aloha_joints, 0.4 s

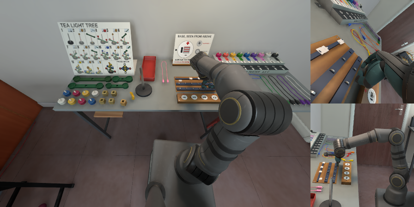R joints 27 10 32 103 -46 75 106, 452 -100 25, 0 -4 -100, 6 -100 4, 4, tips 14 27 90, 15 51 92, 6 36 63. Torso joints 240. Base. Camera 11 165 478, 56 5 -83, 9 -100 0
[0.475, 0.174, 0.554, 1.803, -0.808, 1.314, 1.851, 0.05, 0.014, 0.027, 0.090, 0.015, 0.051, 0.092, 0.006, 0.036, 0.063, 0.240, 0.000, 0.000, 0.000]

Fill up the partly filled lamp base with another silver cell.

[0.464, 0.203, 0.552, 1.788, -0.822, 1.316, 1.871, 0.05, 0.015, 0.027, 0.090, 0.015, 0.051, 0.091, 0.006, 0.036, 0.063, 0.240, 0.000, 0.000, 0.000]
